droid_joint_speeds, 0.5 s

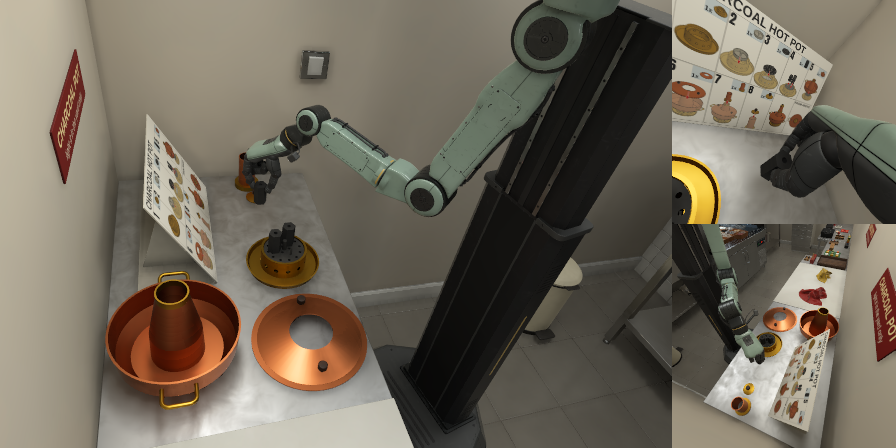R joints 62 11 92 11 -68 -17, 397 -473 152, 0 0 -100, 71 -71 0, 13, tips 19 34 148, 21 79 150, 8 54 76, -13 51 67. Torso joints 819. Camera 824 536 942, -44 -63 -63, -87 47 14

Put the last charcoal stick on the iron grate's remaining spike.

[0.00, 0.00, 0.01, 0.00, 0.00, 0.00, 1.00, 0.000, 0.000, 0.000, 0.000, 0.000, 0.000, 0.000, 0.000, 0.000, 0.000, 0.000, 0.000, 0.006]
